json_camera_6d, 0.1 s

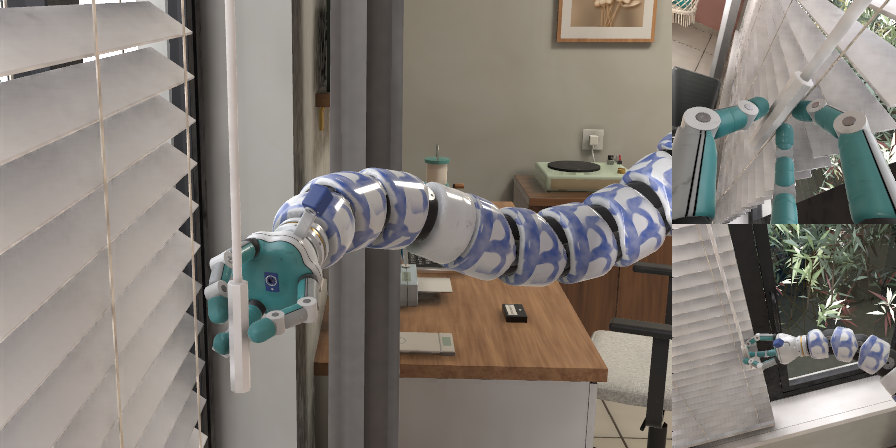R -90 90 811, -31 40 -86, -95 -7 31, 21, tips 0 -24 146, 14 8 147, -13 8 147. Camera 1503, 0 -97 -25
{"arm": {"position": [-0.090, 0.090, 0.811], "rotation": [-0.061, -0.914, -0.400, -0.949, -0.072, 0.308], "gripper": 0.021, "thumb": [0.000, -0.024, 0.146], "index": [0.014, 0.008, 0.147], "middle": [-0.013, 0.008, 0.147]}}

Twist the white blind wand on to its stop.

{"arm": {"position": [-0.089, 0.090, 0.811], "rotation": [-0.061, -0.915, -0.400, -0.949, -0.071, 0.307], "gripper": 0.015, "thumb": [0.000, -0.022, 0.145], "index": [0.009, 0.006, 0.145], "middle": [-0.010, 0.006, 0.145]}}
